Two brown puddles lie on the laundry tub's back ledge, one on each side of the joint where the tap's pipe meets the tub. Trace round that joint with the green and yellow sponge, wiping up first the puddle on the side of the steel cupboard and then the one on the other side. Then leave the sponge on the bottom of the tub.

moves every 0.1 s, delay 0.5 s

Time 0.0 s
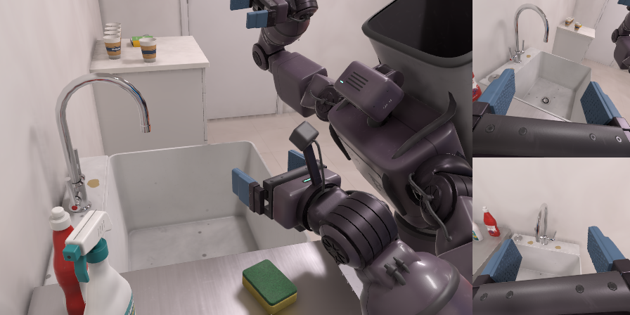C530 R504547510408508461460474588094e531595596 L513582379446507584584499554094e595635308

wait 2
R498501500
R496502499500499499500
R493504498500497497500
R490506498501496496500e493509498
R488508497501496496500e491511497
R485510495501495495500e489512495
R485510494501494495500e489513495
R482514492501492494500e488516494
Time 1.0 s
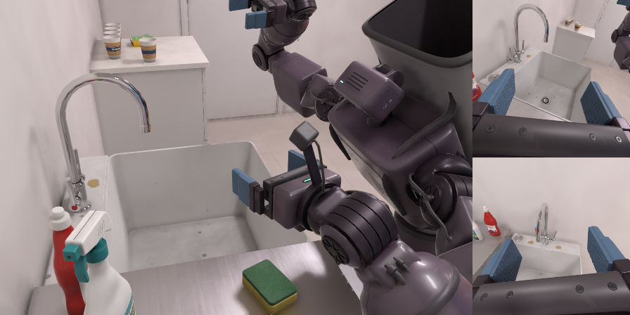C530 R503547510409508460459474588094e531595596 L513582379446507584584499554094e595635308

R478517488501491493500e486517493
R478516486501490493500e483517490
R480517483501489493500e482518488
R479520479501487493500e481520486
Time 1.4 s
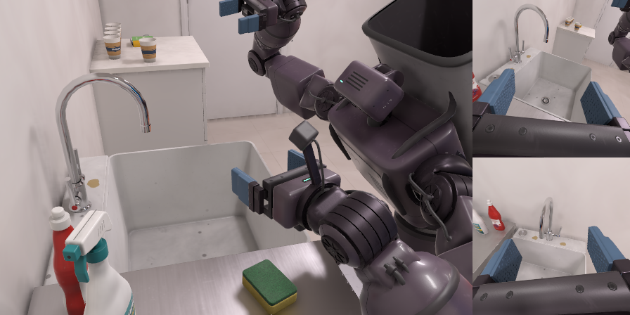C530 R498550509413515454451476584094e528599595 L513582379446507584584500554094e595635308

R478523475501486493500e479522484
R479524471501485493500e478520481
R481524466500484493500e478519479
R484525461500483493500e477518476
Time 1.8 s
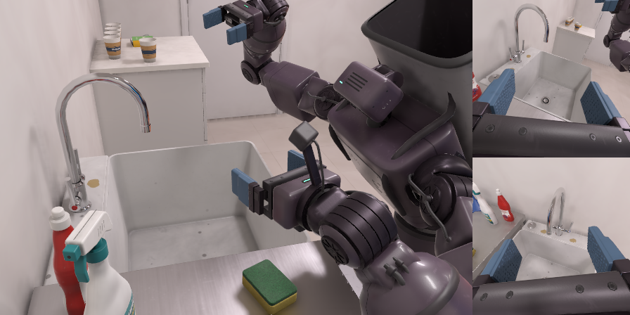C530 R488558503423525441436481575094e520608591 L513582379446507584584500554094e595635308

R486526457501482494500e476518473
R489527453501481494500e476517470
R493527449500481495500e477515468
R498527446500481496500e477513467
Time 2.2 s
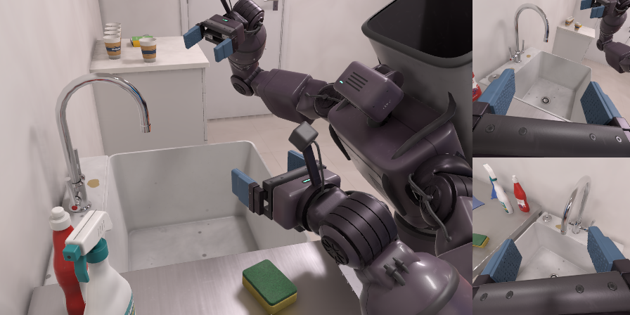C530 R480567492438533428422487561094e513614585 L513582379446507584584499554094e595635308

R502528444501481496500e478511465
R507529442501481496500e479510463
R512527441500481497500e481507462
R516528442501482498500e483505461
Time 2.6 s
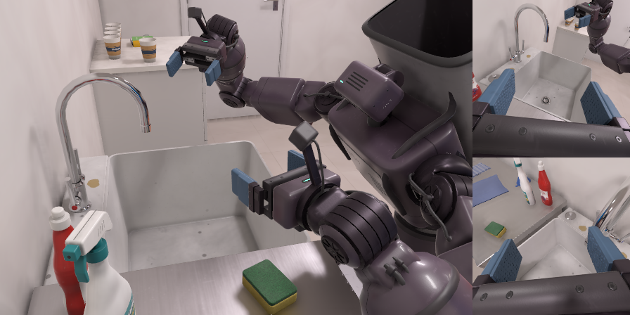C530 R474578474463538415408495538094e503621574 L513582379446507584584499554094e595635308

R519528443501482499500e484503461
R523528445502483499500e486501461
R526528448502484500500e487499461
R528528451502485500500e490498463
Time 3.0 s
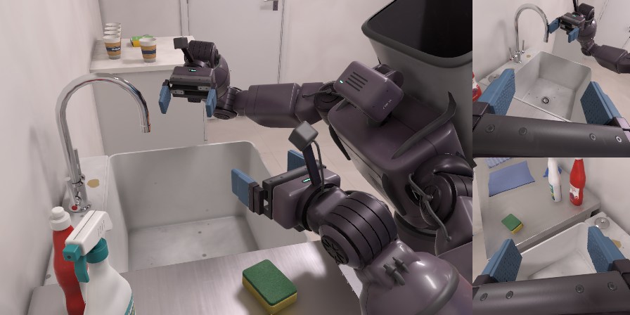C530 R476590450490540409401500511094e493626559 L513582379446507584584499554094e595635308

R529529454502486500500e491497464
R529527458502487501500e493495465
R529527463503488502500e495495467
R528525468503489502500e496494470
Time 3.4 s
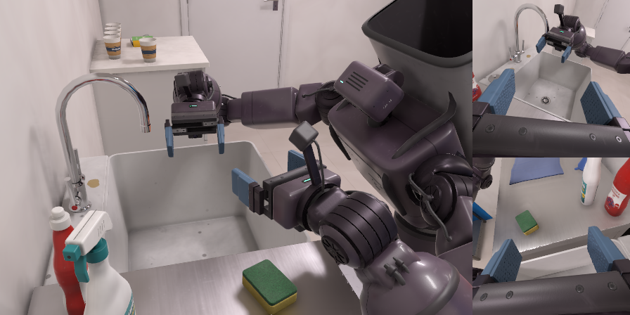C530 R485603423516542411402502483094e485627538 L513582379446507584584499554094e595635308

R527525472502490502500e497494472
R524524475502491502500e498495475
R522521479502492502500e499494477
R520518483502494502500e500494480
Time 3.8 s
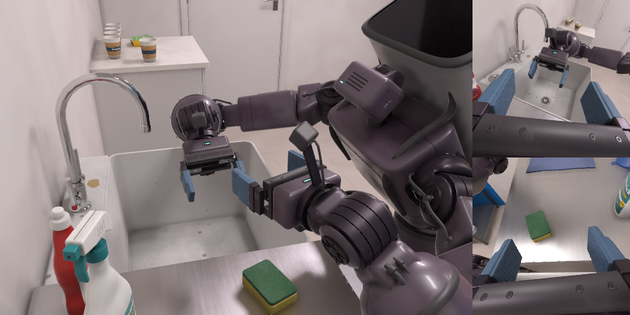C530 R496614406531545416406502466094e482626526 L513582379446507584584499554094e595635308

R516517487502495502500e500495484
R513514489502495502500e500496486
R509511492e500497489
R507507495501498501500e500498493
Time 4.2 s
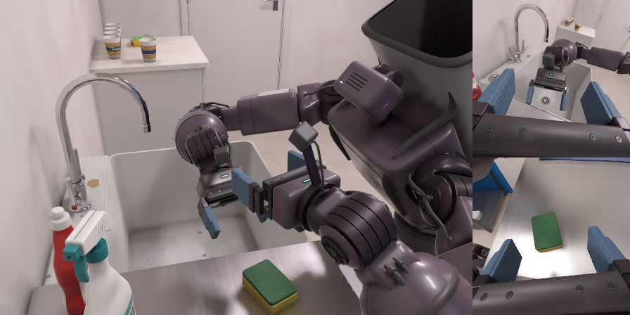C530 R507624395542549423412501453094e481624514 L513582379446507584584499554094e595635308

R504504498e500498496
R502501499
hold
R500500500
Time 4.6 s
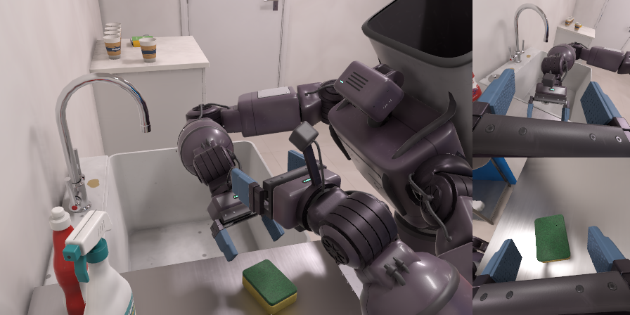C530 R513631389546552428416500446094e481622507 L513582379446507584584499554094e595635308

hold
R500501500
R503506497500499500500
R507513493
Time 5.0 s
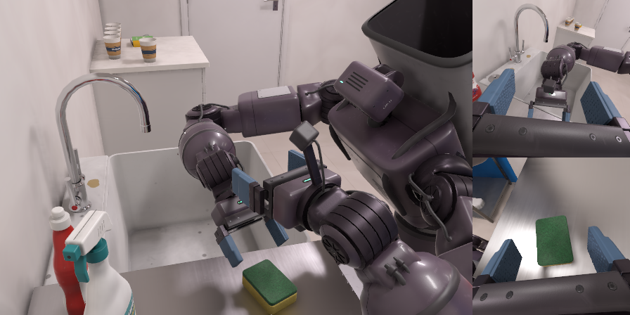C530 R515632388547553429416500445094e481621505 L513582379446507584584499554094e595635308

R510520490
R511523489
R509522490
R507520492
R504516495
R503513497
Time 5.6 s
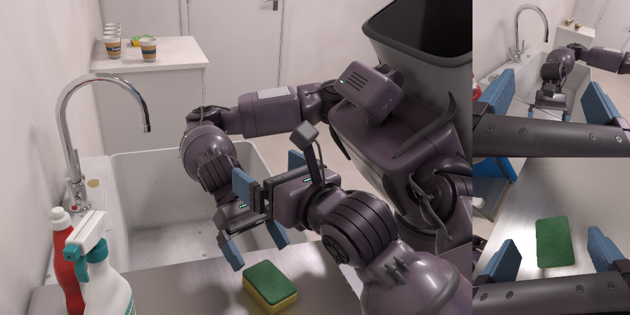C530 R517636386547553430417500444094e482624502 L513582379446507584584499554094e595635308

R501507498
hold
hold
R500500500500500500460
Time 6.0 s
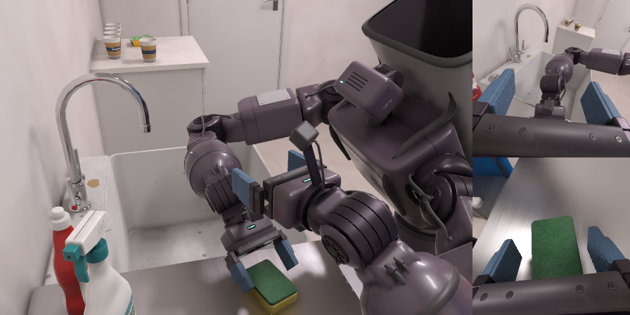C530 R520645382547553429417500444094e483629499 L513582379446507584584499554094e595635308

R500500500500500500460
R500500500500500500460
hold
R500500500500500500460
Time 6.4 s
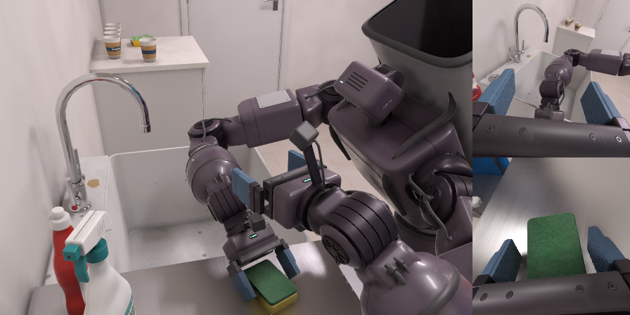C530 R521648381547553429417500444094e483630498 L513582379446507584584499554094e595635308

R500500500500500500467
hold
hold
hold
hold
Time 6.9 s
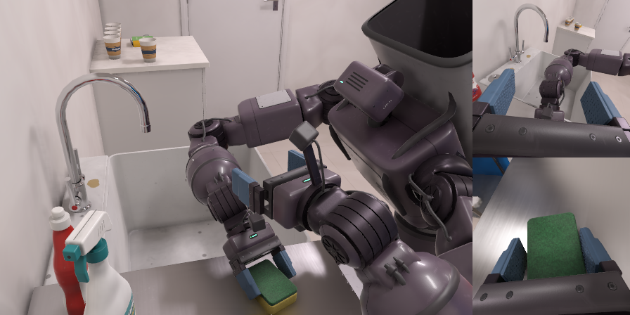C530 R521648381547553429417500444067e483630498 L513582379446507584584499554094e595635308

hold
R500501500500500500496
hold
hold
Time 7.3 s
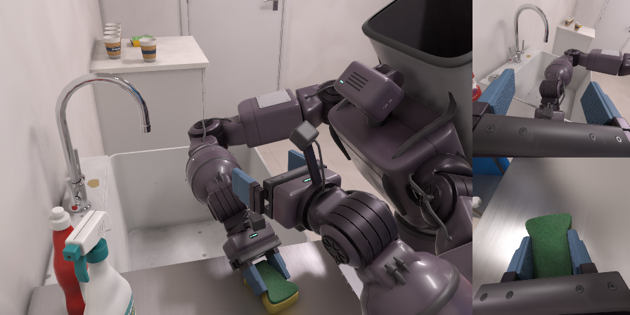C530 R521647381547553429417500444043e483630498 L513582379446507584584499554094e595635308

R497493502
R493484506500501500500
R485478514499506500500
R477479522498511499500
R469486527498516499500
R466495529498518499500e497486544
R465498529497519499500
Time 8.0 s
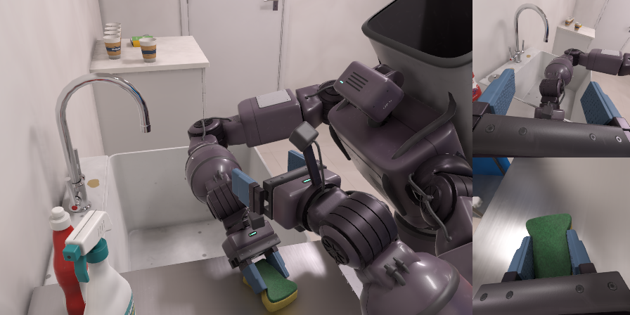C530 R519644382547553429417500445043e483628500 L513582379446507584584499554094e595635308

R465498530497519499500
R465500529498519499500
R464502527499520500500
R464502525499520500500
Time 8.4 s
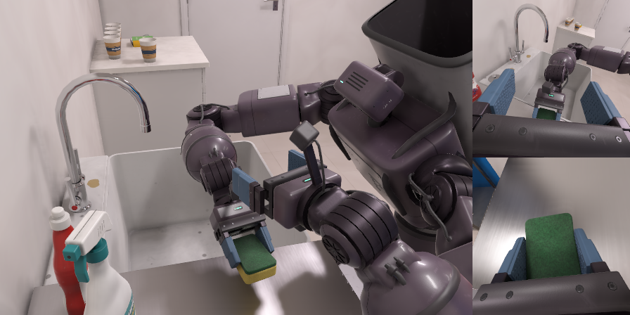C530 R510639391534551421408500460062e481623511 L513582379446507584584499554094e595635308

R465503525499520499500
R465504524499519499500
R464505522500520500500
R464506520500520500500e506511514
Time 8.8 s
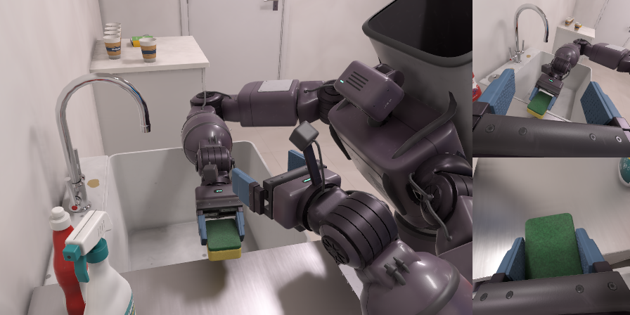C530 R495638404511548413401500487065e482620528 L513582379446507584584499554094e595635308

R465507519500520499500
R465508519501520499500
R465509518502520499500
R466509517502520499500
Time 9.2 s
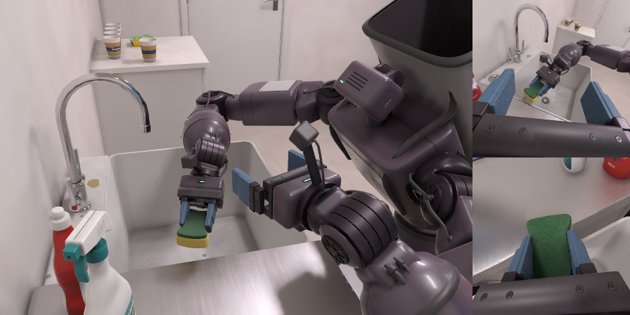C530 R480640415486547413401501516043e485624540 L513582379446507584584499554094e595635308

R466509517501519499500
R466509517501519499500e502508499
R466509518502520499500e501506497
R466509518502520500500e500506495
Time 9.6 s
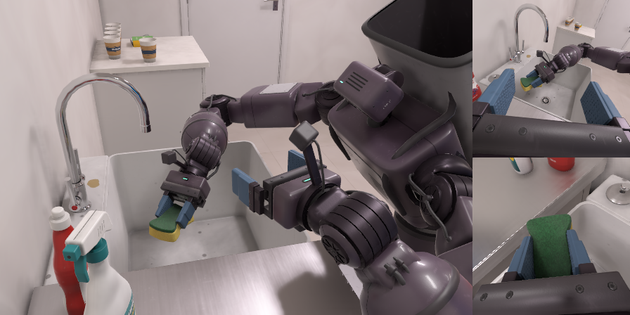C530 R465643423462548421410501544043e488629545 L513582379446507584584499554094e595635308

R468509517501519500500e500507494
R472509515501517499500
R478506512501514499500
R485503509501509500500
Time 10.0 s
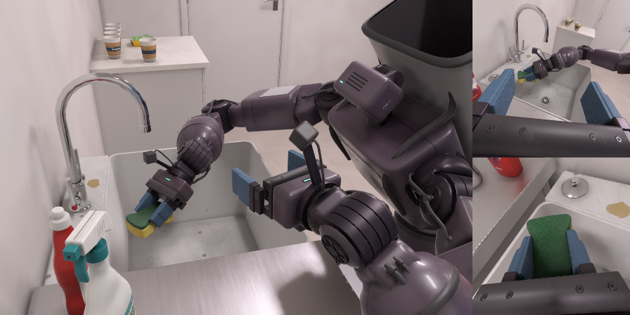C530 R451647430443550435426502567043e489633545 L513582379446507584584499554094e595635308

R491502505501505500500
R496502502
R499500500500501500500
hold
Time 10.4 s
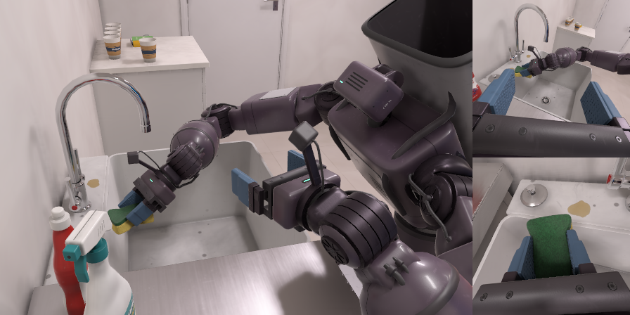C530 R438650437429552454446501584043e489636543 L513582379446507584584499554094e595635308

R500500500
R499501499
R493502496500501500500
R484503492500502500500
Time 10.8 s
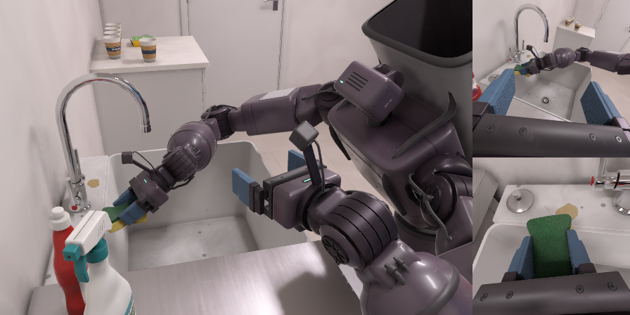C530 R434651439426553459452500588043e489637542 L513582379446507584584499554094e595635308

R473506486500503500500
R467508482500504500500e493500471
R468509483500504500500
R474508488500503500500
R484509498500502500500
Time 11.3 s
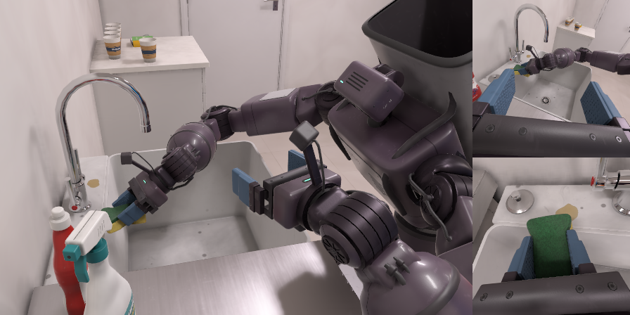C530 R433651439425553459452500588043e489637540 L513582379446507584584499554094e595635308

R491510508
R496507517
R497503522
R497502524
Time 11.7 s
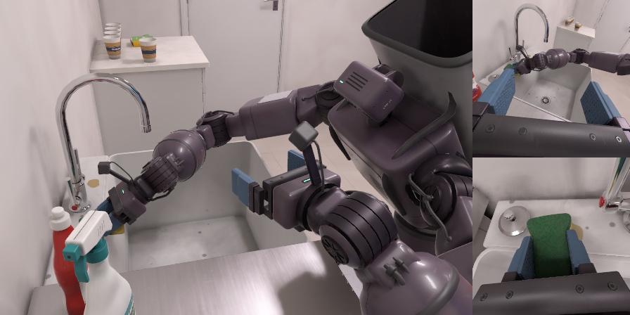C530 R421655432423553463457500590043e486638530 L513582379446507584584499554094e595635308

R497502524
R497501525e504495522
R498501525e504494522
R499501524
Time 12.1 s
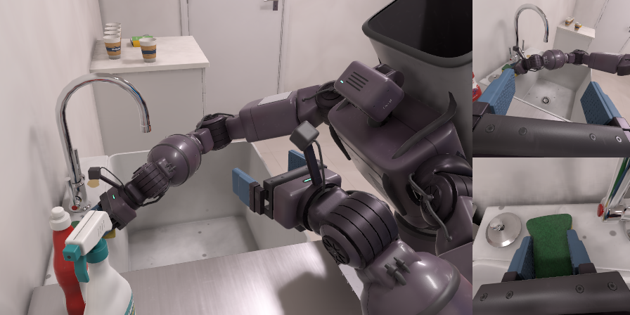C530 R416658436423553465459500591043e487639531 L513582379446507584584499554094e595635308

R502502523
R507501524501502500500
R510501524501503500500
R506501525501505499500
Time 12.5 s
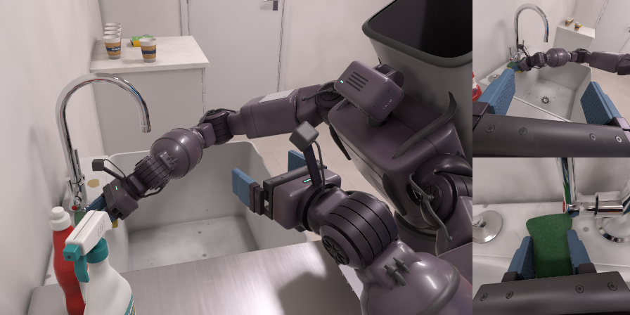C530 R415658444423553465459501591043e488638538 L513582379446507584584499554094e595635308

R499501527501506498500
R494501527501504497500e505491516
R491501526e504489516
R490501526501501498500
